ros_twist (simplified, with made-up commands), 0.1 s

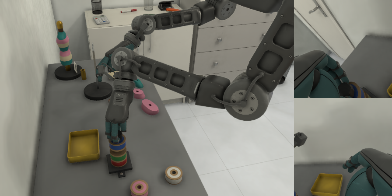R 364 -158 208, 16 62 -77, 97 -25 0, 96, tips 15 -12 123, 23 106 124, 6 106 125, -10 40 66. L 416 45 136, 1 0 -100, -47 -88 0, 25, tips 16 -27 124, 24 -66 125, 6 -67 125, -10 -43 55. Base. Camera 517 650 702, -26 -77 -58, -95 31 0

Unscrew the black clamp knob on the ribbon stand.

right_twist: {linear: {x: 0.000, y: 0.000, z: 0.000}, angular: {x: 0.00, y: 0.00, z: 0.00}}
right_gripper: {position: 0.096}
right_thumb: {thumb_x: 0.000, thumb_y: 0.000, thumb_z: 0.000}
right_index: {index_x: 0.000, index_y: 0.000, index_z: 0.000}
right_middle: {middle_x: 0.000, middle_y: 0.000, middle_z: 0.000}
right_ring: {ring_x: 0.000, ring_y: 0.000, ring_z: 0.000}
left_twist: {linear: {x: 0.004, y: -0.001, z: 0.001}, angular: {x: 0.00, y: -0.04, z: -0.08}}
left_gripper: {position: 0.010}
left_thumb: {thumb_x: -0.015, thumb_y: 0.116, thumb_z: 0.050}
left_index: {index_x: 0.010, index_y: -0.055, index_z: 0.020}
left_middle: {middle_x: 0.005, middle_y: -0.059, middle_z: 0.025}
left_ring: {ring_x: 0.000, ring_y: 0.000, ring_z: 0.000}
cmd_vel: {linear: {x: 0.000, y: 0.000}, angular: {z: 0.00}}
